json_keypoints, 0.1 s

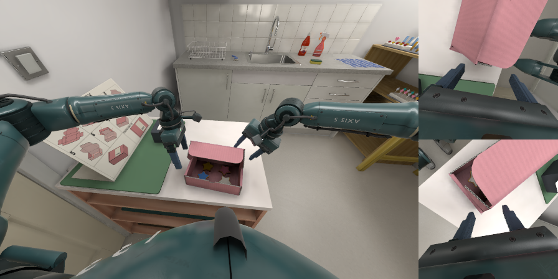R 473 -89 145, 13 39 -91, 41 82 41, 61. L 432 142 140, -18 -17 -97, -98 -4 19, 100. Base. Head 6 43. Camera 111 8 534, 72 7 -69, 10 -100 0
{"right": {"points": [457.6, -135.2, 254.4, 456.4, -121.6, 128.5, 489.4, -55.4, 161.3]}, "left": {"points": [453.9, 162.0, 256.1, 373.7, 139.0, 151.2, 491.1, 144.0, 128.5]}, "base": [0.0, 0.0, 0.000], "head": [0.100, 0.758]}

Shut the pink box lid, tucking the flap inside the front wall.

{"right": {"points": [469.8, -117.8, 263.5, 457.7, -121.1, 136.6, 490.5, -45.3, 160.7]}, "left": {"points": [452.3, 150.2, 257.1, 372.3, 119.6, 153.9, 487.4, 139.8, 128.0]}, "base": [0.0, -0.2, 0.000]}
